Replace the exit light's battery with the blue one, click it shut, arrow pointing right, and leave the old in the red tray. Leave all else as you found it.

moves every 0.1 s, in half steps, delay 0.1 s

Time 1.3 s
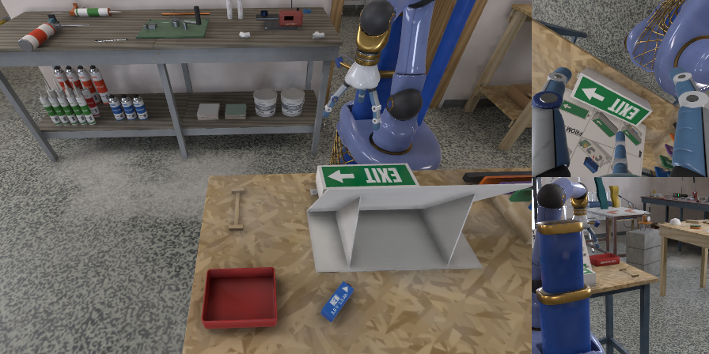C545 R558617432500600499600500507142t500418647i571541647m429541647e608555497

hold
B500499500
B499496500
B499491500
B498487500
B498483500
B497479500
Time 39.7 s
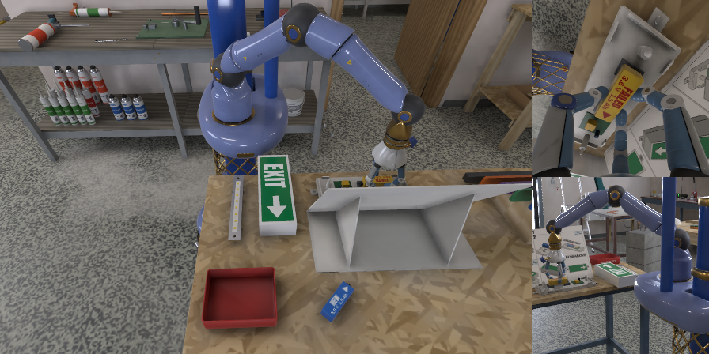C545 R580657402500600500503500400035t500472646i520514645m480513645e517561439

R484448494i498493499m501495499
R470448487498500501500
R448456478497500499500
R427464470496500500500
R410470462496500500500i499493498m500495499
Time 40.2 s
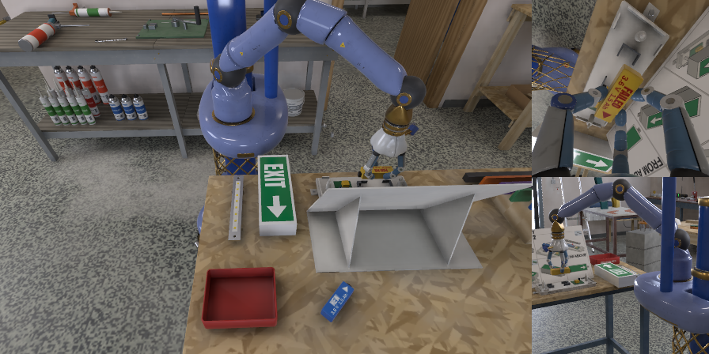C545 R574645399500600499503499400035t500471646i520513645m480513645e510553441

R402474459496500502500
R400476458496500502500
R399476456496500500500
R398474459496500500500
R398476459496500500500
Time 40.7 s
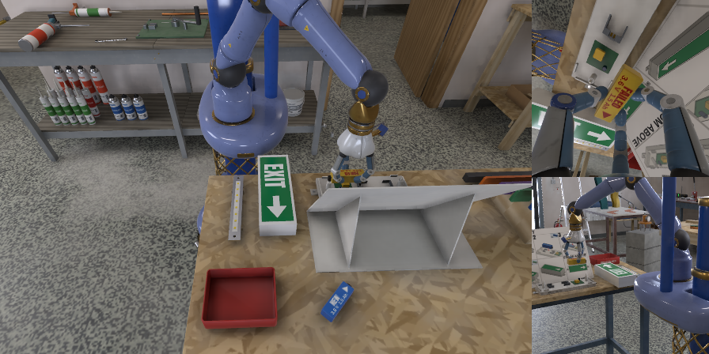C545 R548638388501600494503494400035t500471646i521513645m480512645e495542443

R400476458496500502500
R399476456496500502500
R399476456496500500500
R401480457496500500500
R411486448494500501500
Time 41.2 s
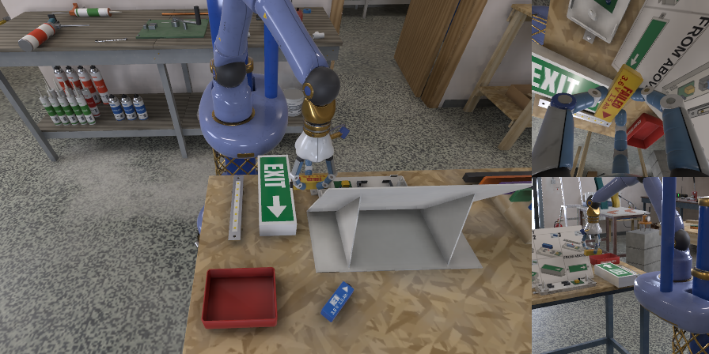C545 R520632377501599490503490401035t500471646i521513645m480512645e482536445

R423496436
R436510422496500502500
R447520412494500501500
R455526406494500501500i499493499m499495500
R460528402493500499500
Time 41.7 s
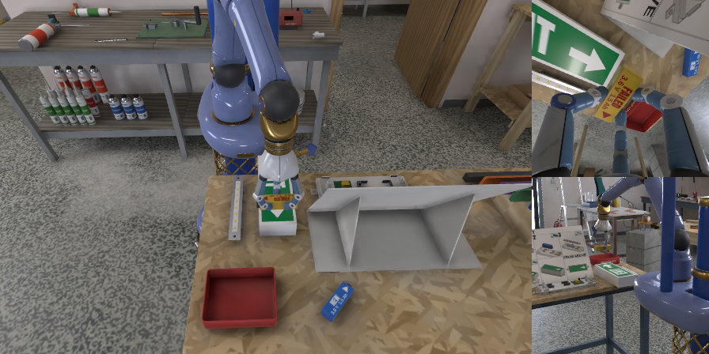C545 R500633358501599486504486401035t500471646i521513645m480512645e476539438

R461532399493502499500
R462532401493502499500
R462532401494500501500
R462532401492500501500
R466530406491500500500
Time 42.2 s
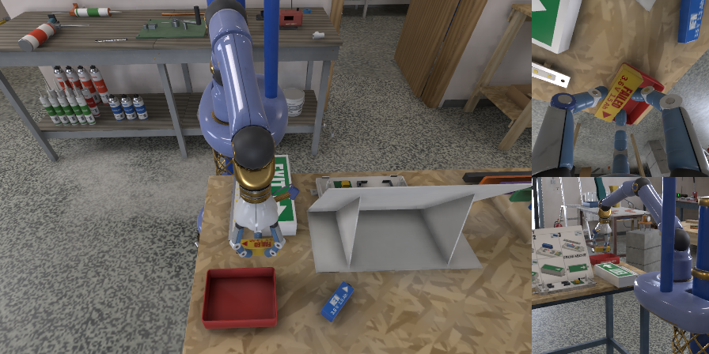C545 R489641332501598482503482402035t500471646i521513646m479512645e473555419

R468526416
R476520432
R485516452496500500500
R493508475
hold
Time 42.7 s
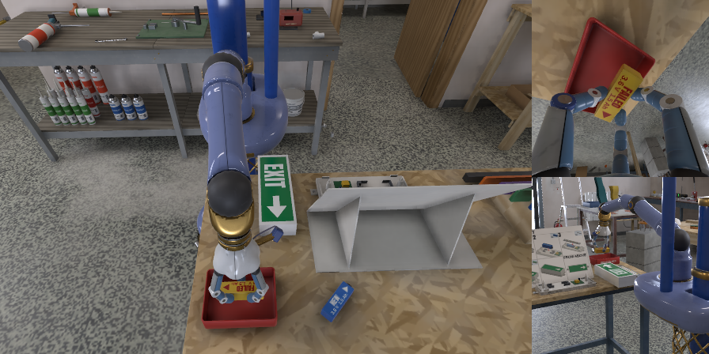C545 R481647312501598479503479402035t500471646i521513646m479512645e471577406

hold
hold
hold
R498504501498498501500
R496512502496496502500
